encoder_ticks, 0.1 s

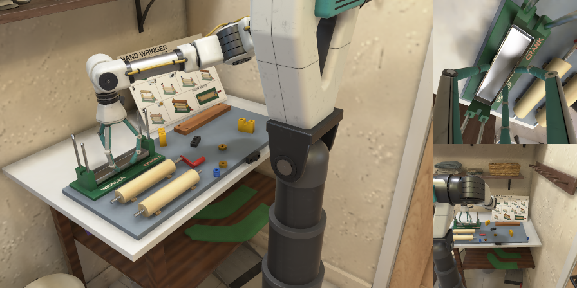R joints 58 12 -79 76 60 -87 -118, 590 12 58, -4 -1 -100, -100 -1 4, 61, tips 0 -45 199, 27 18 198, -27 18 199. Torso joints 507. Base. Camera -306 624 706, 56 -67 -49, -77 -63 -3
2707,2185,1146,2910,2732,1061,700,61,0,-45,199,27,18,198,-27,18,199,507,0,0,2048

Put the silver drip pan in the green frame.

2700,2183,1142,2900,2725,1073,696,45,0,-22,196,25,2,196,-25,2,196,507,0,0,2048
